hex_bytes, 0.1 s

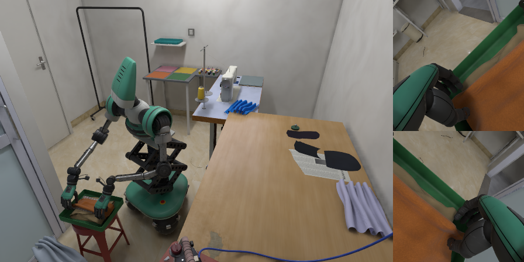R -814 1211 1117, 0 100 -2, -18 -2 -98, 37, tips 15 21 124, 21 72 125, 4 73 125, -12 73 122, -28 75 110. L -601 1209 1047, -1 100 0, 47 0 88, 38, tips 15 -20 125, 21 -73 126, 4 -73 126, -13 -73 122, -28 -75 110. Base. Camera 1731, -1 51 86, 100 1 0

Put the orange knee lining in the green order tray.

7F980D8008008008009A08008008008008008008008008008008008008008008007FE7F27FE8008008009A3800800800800800800800800800800800800800800800800800800
